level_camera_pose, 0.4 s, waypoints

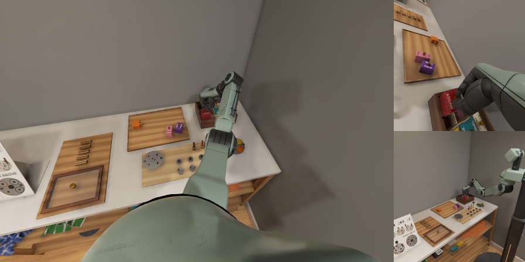R 58 645 690, -3 100 0, -82 -2 57, 0, tips 19 41 148, 22 67 150, 8 53 80, -13 44 75. Base. Head -19 52. Camera 786, 0 78 62, 100 0 0
R515661422497600500418498557000t500500500i500500500m500500500r500500500 B500500500 E500500

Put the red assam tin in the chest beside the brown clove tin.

R514668421497600500418498557000t501512496i502488496
